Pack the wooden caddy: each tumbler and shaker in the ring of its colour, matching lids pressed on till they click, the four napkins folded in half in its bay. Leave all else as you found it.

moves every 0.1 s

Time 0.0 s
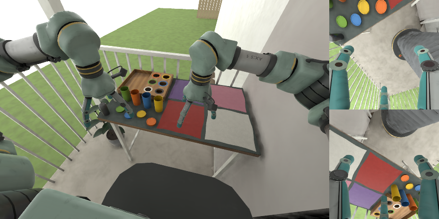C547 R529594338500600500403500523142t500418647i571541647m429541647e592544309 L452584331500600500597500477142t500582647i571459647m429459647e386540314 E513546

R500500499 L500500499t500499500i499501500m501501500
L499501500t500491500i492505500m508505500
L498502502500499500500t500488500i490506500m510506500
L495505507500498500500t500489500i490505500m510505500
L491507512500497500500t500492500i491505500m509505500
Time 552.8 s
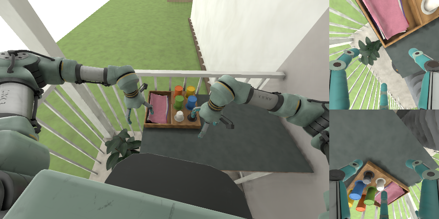C552 R548624330495600504401495486111t500437647i555532647m445532647e613565294 L466626349502600508600498496125t500571647i561465647m439464647e400547325 E512552

R526497487498506498500t500493500i506504500m494504500 L497498477496498501500t500507499i506497499m494497499
R525497487498506498500t500498500i502501500m498501500 L497498479496498501500t500503500i503498499m497499499
R523497488498505498500t500493499i507504499m493504499 L497498481497498501500t500507501i506496500m494496500
R520497489498505498500t500497499i503501499m497501499 L498498482497498501500t500501500i501499500m498499500
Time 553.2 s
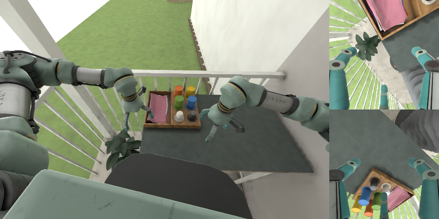C552 R556623326497600502400497492120t500432647i559534647m441534647e619564289 L465625343501600504600499499136t500576646i566462646m435462646e399547324 E512552

R517498491498504498500t500492500i507504500m493504500 L498499485t500505500i505497500m495497500
R515499492499503498500t500498500i502501500m498501500 L498499487498499500500
R512499493499503499500t500493500i506504500m494504500 L499499489498499500500
R510499494t500498500i502501500m499501500 L499499491
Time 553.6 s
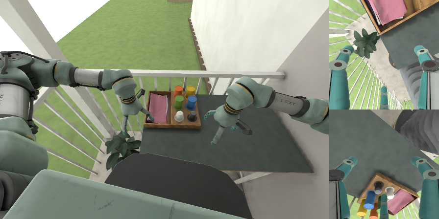C552 R562622323499600500400499497134t500425647i565537647m435537647e622562286 L464624337500600501600500501142t500582646i571459646m429459646e398547323 E512552

R506499496500502499500t500493500i506504500m494504500 L499499493499499500500
R504499497500501499500m496502500
hold
R501500499
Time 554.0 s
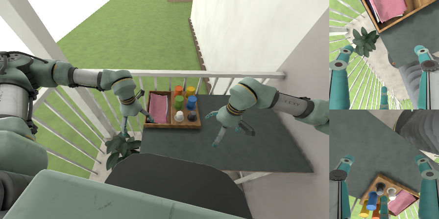C552 R564622322500600500400500499142t500418647i571541646m429541647e623562285 L464624336500600500600500501142t500582647i572459646m428459646e397547323 E512552

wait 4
R499500499 L499501499
hold
R499501499
hold
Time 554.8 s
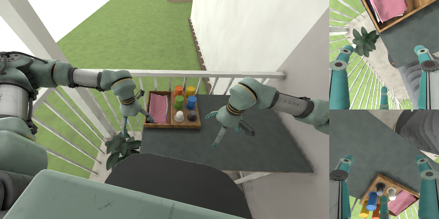C552 R564622322500600500400500499142t500418647i571541646m429541647e623562285 L464624336500600500600500502142t500582647i572459646m429459646e397547323 E512552

hold
hold
hold
hold
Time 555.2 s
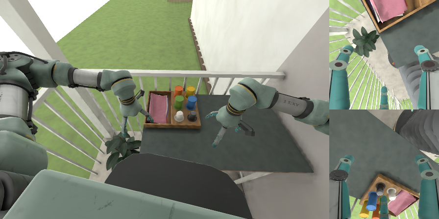C552 R564622322500600500400500499142t500418647i571541646m429541647e623562285 L464624336500600500600500502142t500582647i572459646m429459646e397547323 E512552

hold
hold
hold
hold
